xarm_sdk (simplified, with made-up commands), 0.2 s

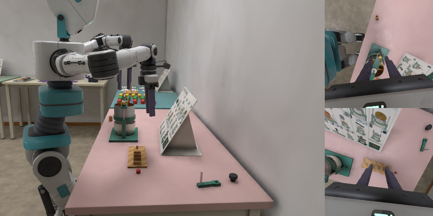R 373 -353 210, 7 0 -100, -17 -99 -1, 46. L 383 40 260, -1 1 -100, 99 17 -1, 46. Base. Camera -62 -1310 474, 45 87 -23, 89 -45 4
right.set_servo_cartesian([373.1, -353.3, 210.5, -179.6, -4.0, -9.9])
right.set_gripper_position(304)
left.set_servo_cartesian([382.6, 40.1, 260.4, -179.4, -0.6, 99.7])
left.set_gripper_position(305)
base.move(0.0, 0.0, 0.0)

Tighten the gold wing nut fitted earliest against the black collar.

right.set_servo_cartesian([388.6, -408.1, 192.5, -179.9, -5.8, -10.4])
left.set_servo_cartesian([387.0, 37.3, 245.4, -179.9, -0.1, 99.3])
